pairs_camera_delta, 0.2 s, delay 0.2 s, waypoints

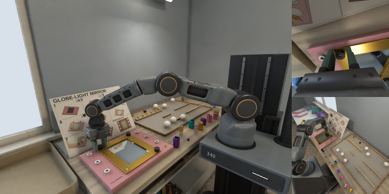R -220 233 736, 4 97 25, 75 -19 63, 33. Base. Camera 450, -3 -97 -25

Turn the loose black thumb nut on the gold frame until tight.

position x=+0 y=+1 z=+0 rotation rx=-1.5 ry=-48.4 rz=-12.8 | base forward=+0 left=+0 turn_left=+0.0
